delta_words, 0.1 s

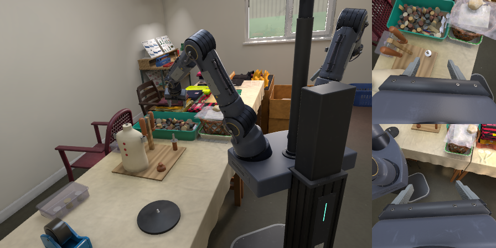R 672 409 1296, -69 73 3, 5 0 100, 110. L -97 455 1280, -2 80 60, 98 13 -14, 72. Base. Camera 816, -4 41 91, 99 11 0

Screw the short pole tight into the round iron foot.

R right 0 L left 16 down 43 away 27 tipnear 9 ccw 4 tipright 1 B500500500
